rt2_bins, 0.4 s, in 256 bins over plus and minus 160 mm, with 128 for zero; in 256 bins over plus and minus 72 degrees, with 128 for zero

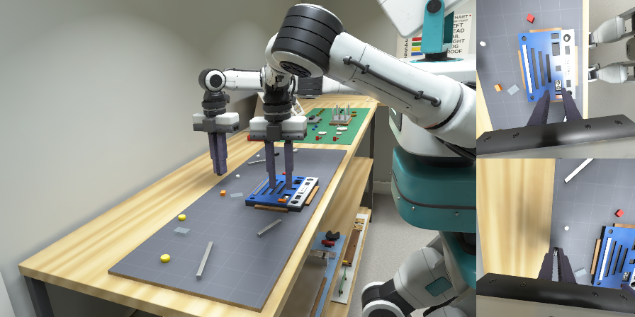R 605 -67 59, 1 0 -100, -97 22 -1, 11. L 406 48 66, 0 0 -100, -100 9 0, 30. Base. Camera 258 874 408, 28 -91 -31, -96 -27 -8

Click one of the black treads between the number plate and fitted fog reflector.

0 112 129 135 128 128 128 255 184 177 130 128 128 180 195 128 128 128
